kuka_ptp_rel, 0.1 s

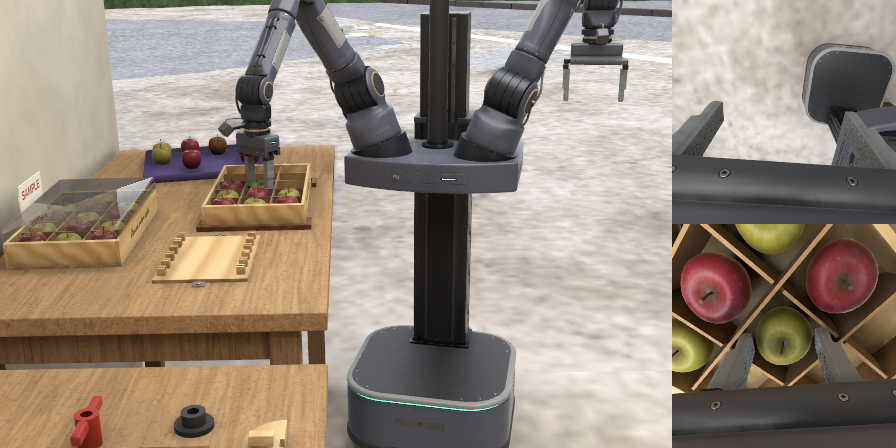R joints 9 27 -14 103 -17 45 20, 428 -362 55, 0 1 -100, -51 -86 0, 56. L joints -17 -20 -31 110 -30 84 -11, 253 400 251, 0 0 -100, 0 -100 0, 110. Torso joints 522. Base. Camera 2260 337 578, -92 -26 -31, -26 96 -3

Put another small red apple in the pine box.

R: PTP_REL {A1 -0.67, A2 -1.91, A3 0.05, A4 -0.41, A5 -0.06, A6 2.43, A7 -0.02}
